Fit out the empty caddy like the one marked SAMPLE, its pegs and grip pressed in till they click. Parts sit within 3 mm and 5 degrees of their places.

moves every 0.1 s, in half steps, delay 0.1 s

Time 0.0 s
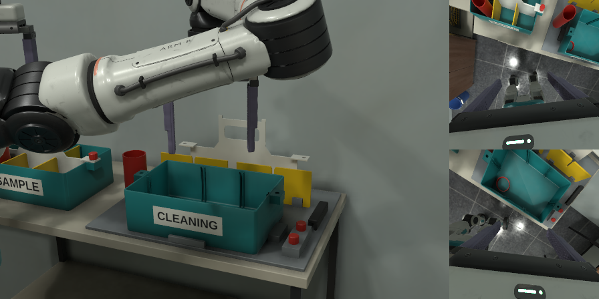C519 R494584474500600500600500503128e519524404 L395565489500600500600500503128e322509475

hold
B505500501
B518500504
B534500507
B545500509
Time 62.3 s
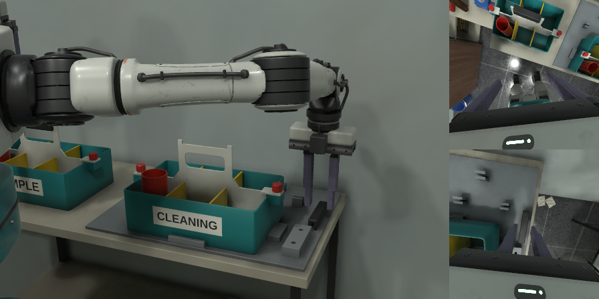C519 R550629509500600500592500460036e520546442 L378565513500600500600500507128e306510496

hold
hold
R499510499
R499522499
R499528499
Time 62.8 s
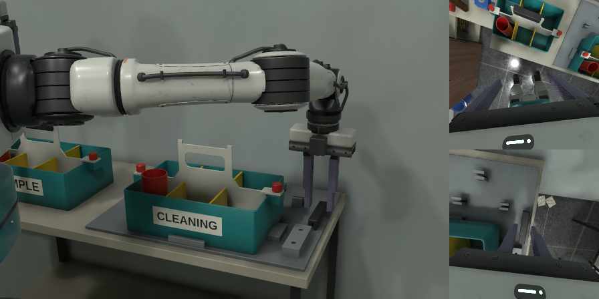C519 R549630509500600500592500460036e520546442 L378565513500600500600500507128e306510496

R499526499
R499516499
hold
hold
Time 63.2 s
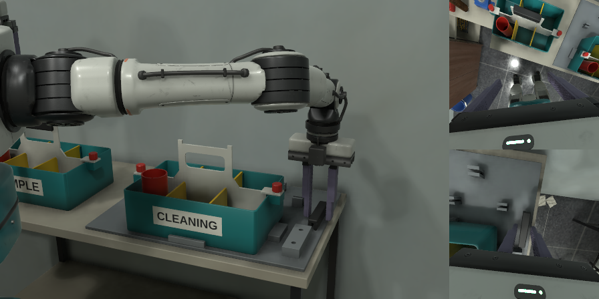C519 R549634509500600500592500460036e520546443 L378565513500600500600500507128e306510496

R500500500500500500464
hold
hold
hold
hold
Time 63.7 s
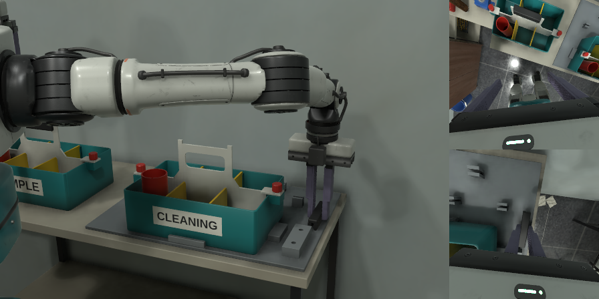C519 R549635509500600500592500460019e520546443 L378565513500600500600500507128e306510496

hold
R500488500
R499472501
R493448504500504500500
R486428505500510500500
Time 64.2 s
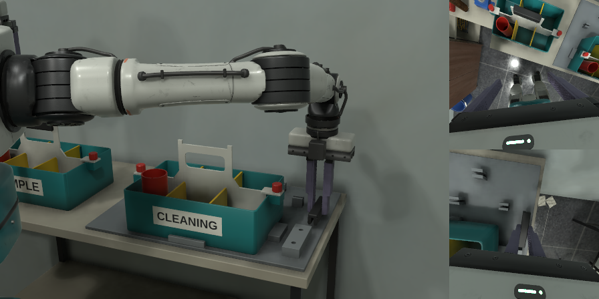C519 R549630509500600500592500460019e520546442 L378565513500600500600500507128e306510496

R471416510500522500500
R457414515500532500500
R444424515500542500500
R435438515499548501500
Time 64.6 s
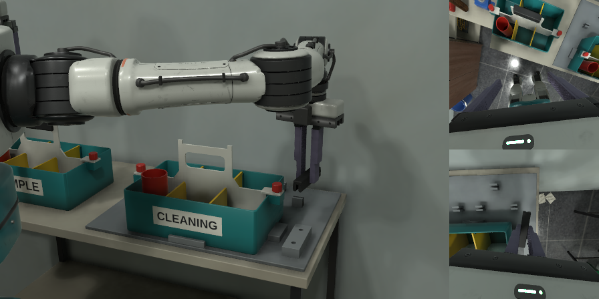C519 R541612512501600501582500443019e520544439 L378565513500600500600500507128e306510496

R431450513500550503500
R430462512500550503500
R432468507499552501500
R430468503499552501500
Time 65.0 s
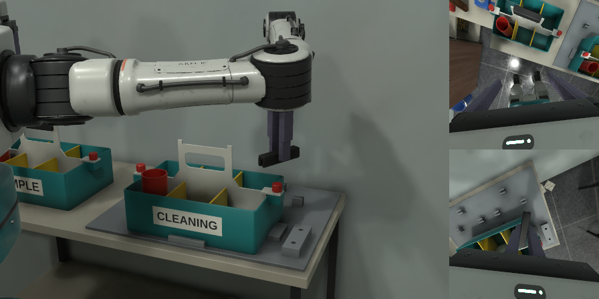C519 R526601514500600500555500416019e520544440 L378565513500600500600500507128e306510496

R431468500501552501500
R432470496501552501500
R431470492499552501500
R431470489499550501500
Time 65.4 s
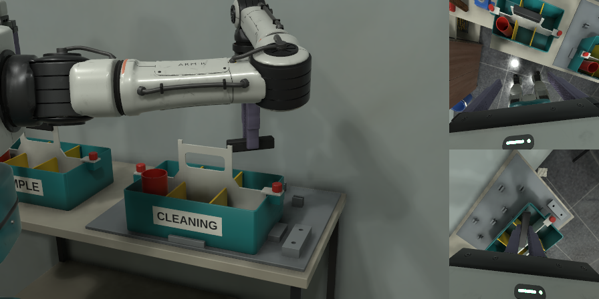C519 R511595514501600500518500402019e520544441 L378565513500600500600500507128e306510496

R431470486500550503500
R433472482500552503500
R439478480499548501500
R449484482499540501500
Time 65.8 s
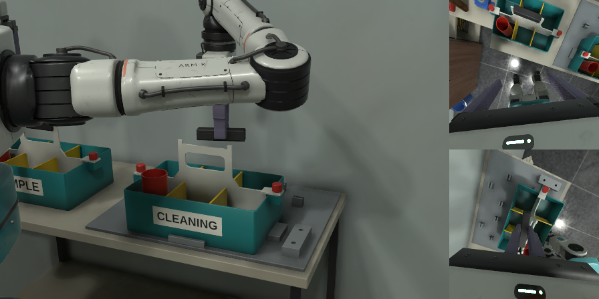C519 R496588510500600500480500402019e520544443 L378565513500600500600500507128e306510496

R464492487501528501500
R479500492501516501500
R492502497
hold
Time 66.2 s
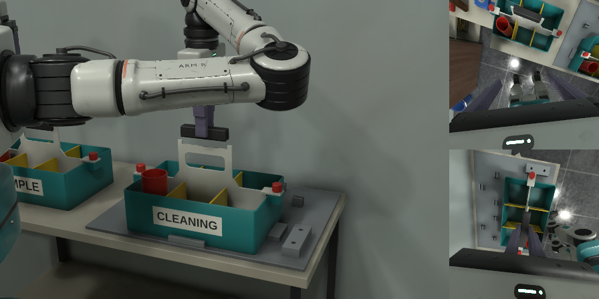C519 R489587508500600501462501407019e520544443 L378565513500600500600500507128e306510496

hold
hold
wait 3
R500508497
R499516496500502500500
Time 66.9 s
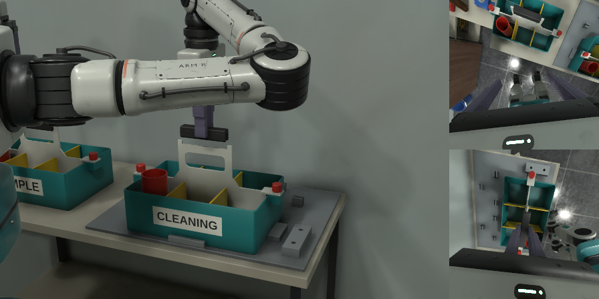C519 R489587508500600500462500407019e520544443 L378565513500600500600500507128e306510496

R500522497
R500524500
R500524500
R500524500
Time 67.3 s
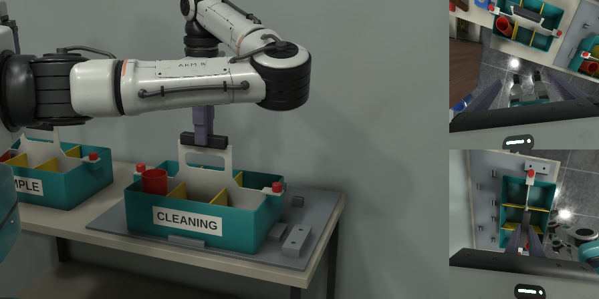C519 R489591507500600500462500408019e520544441 L378565513500600500600500507128e306510496

R500524500
R501532499
R501532499
R500536497
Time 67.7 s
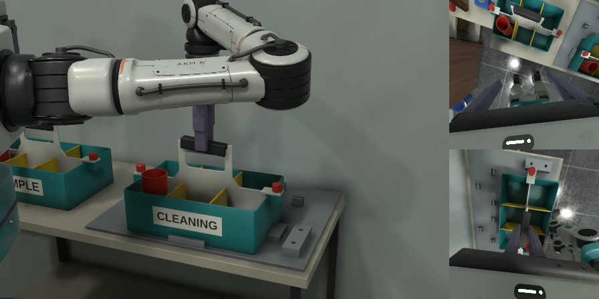C519 R489594508499600502461502408020e520543440 L378565513500600500600500507128e306510496

R500540497
R501544499
hold
R500526497
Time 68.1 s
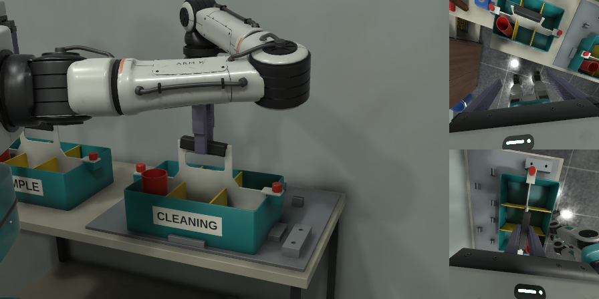C519 R489596508500600502462502408020e520543440 L378565513500600500600500507128e306510496

R500516497
R501506499
R501496499
R501488499
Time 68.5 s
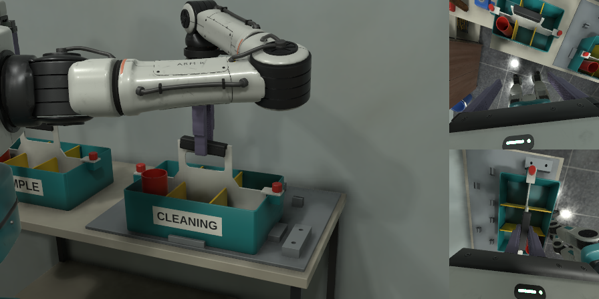C519 R489596507499600501462501408019e520543440 L378565513500600500600500507128e306510496

R500488500
hold
R500498500
hold
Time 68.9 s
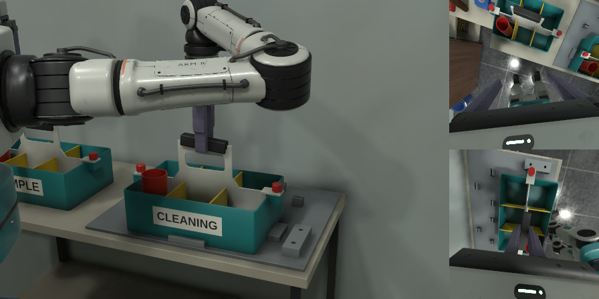C519 R489595507500600500462500408019e520543440 L378565513500600500600500507128e306510496

hold
hold
R500500500500500500531
hold
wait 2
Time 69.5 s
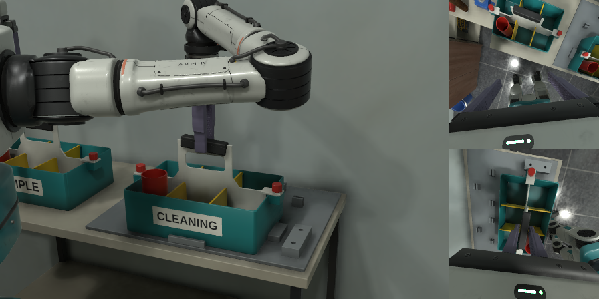C519 R489594507500600500462500408036e520543440 L378565513500600500600500507128e306510496

hold
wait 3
R500494500
R500488500
R500476500499500499500
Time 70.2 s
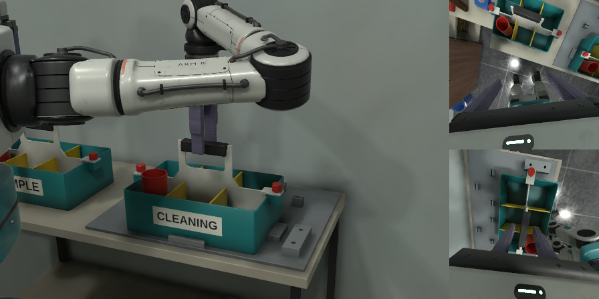C519 R489594507500600500462500408050e520543440 L378565513500600500600500507128e306510496

R500470500499500499460
R500474500500498500460
R500484500500500500460
R500492500500500500500
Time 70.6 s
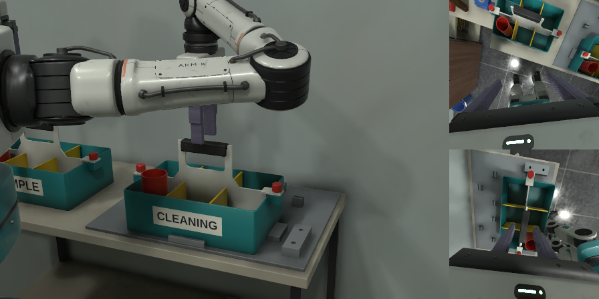C519 R489588507500600500462500407050e520544442 L378565514500600500600500507128e306510496

R500498500500500500460
R500500500500500500480
hold
hold
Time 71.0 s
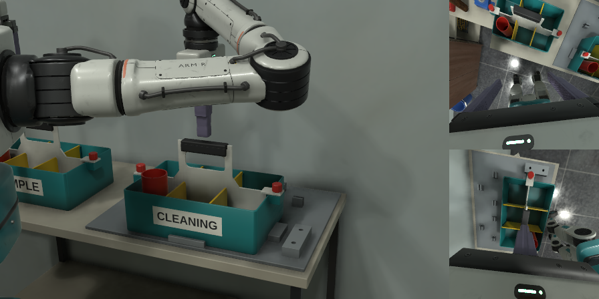C519 R489587507500600500462500407000e520544443 L378565513500600500600500507128e306510496

R500508500
R500516500
R500520500
R500520500
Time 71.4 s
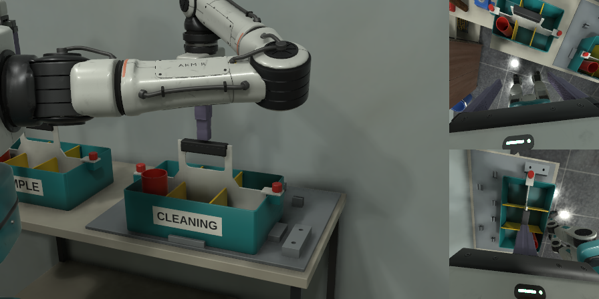C519 R489589507500600500462500407000e520544442 L378565513500600500600500507128e306510496

R501522499
R501528499
R503536500
R501540501e501506499
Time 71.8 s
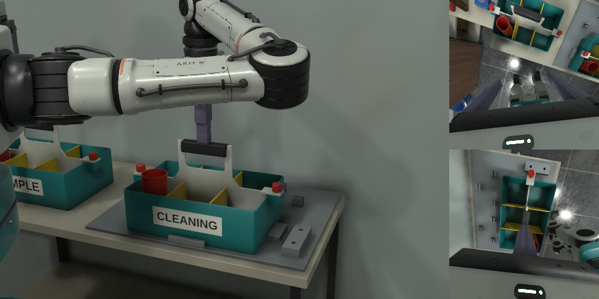C519 R489591507500600501462501408000e520543441 L378565513500600500600500507128e306510496

R503542500e503508497
hold
R501534499
R501526499
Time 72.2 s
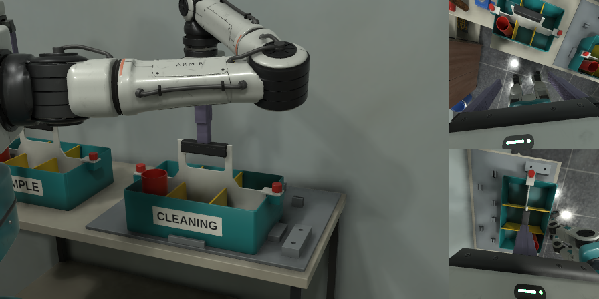C519 R489591507500600501462501408000e520544441 L378565513500600500600500507128e306510496

R501514501
R501502501
R500494500
R501486499
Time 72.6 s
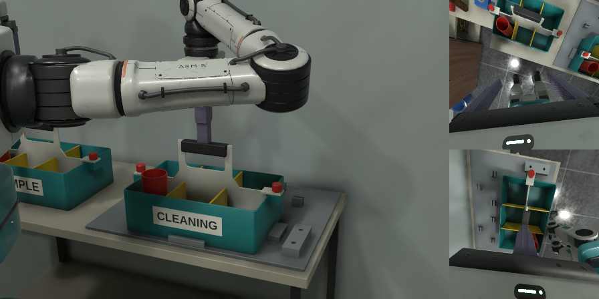C519 R489591507500600500462500407000e520545442 L378565514500600500600500507128e306510496

hold
R500496500
hold
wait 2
R500490500500500500540
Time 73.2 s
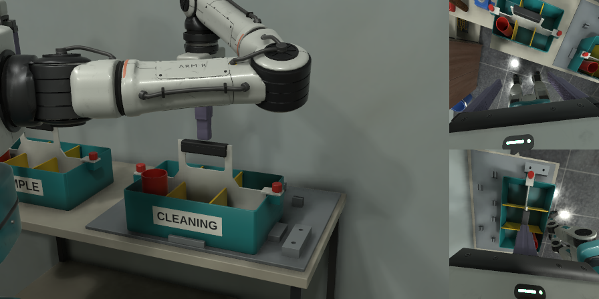C519 R489589507500600500462500407000e520544442 L378565513500600500600500507128e306510496

R499476496500500500540
R497462479500500500540
R494454460500500500540
R494456454500500500540
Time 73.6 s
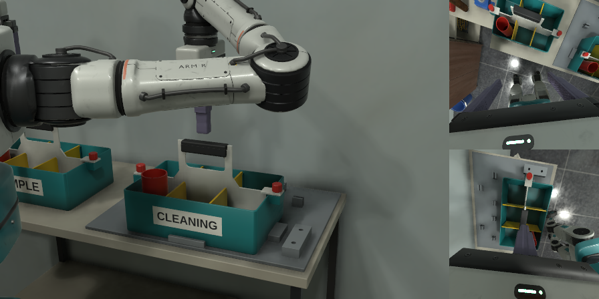C519 R489584505500600500462500407000e520544442 L378565514500600500600500507128e306510496

R494466454499500499540e497488473
R495474459497500500540e497480470
R495480467499500501540e497480470
R497486479500500500540e498488480
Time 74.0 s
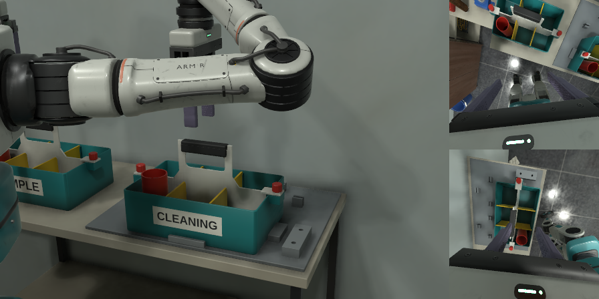C519 R488576495501600500462500407077e520541436 L378565513500600500600500507128e306510496

R499494490500500500532e499496493
Re500500497
hold
hold
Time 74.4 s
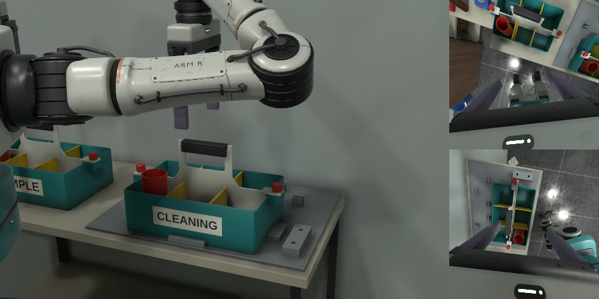C519 R487574492500600500462501407128e520540433 L378565513500600500600500507128e306510496

hold
hold
hold
hold
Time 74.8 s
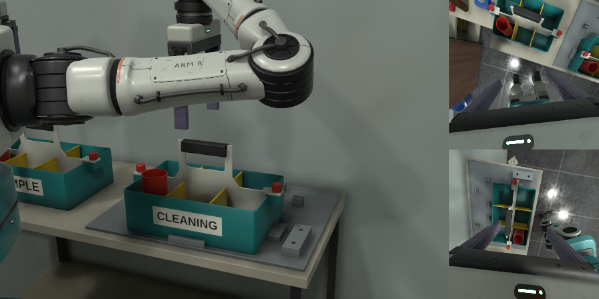C519 R487574492500600500462500407128e520540434 L378565513500600500600500507128e306510496

hold
hold
hold
hold
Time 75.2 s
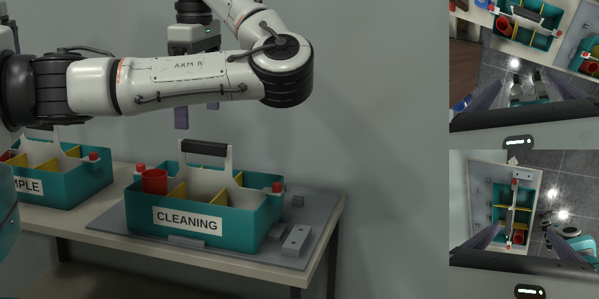C519 R487574492500600500462500407128e520540434 L378565513500600500600500507128e306510496

done
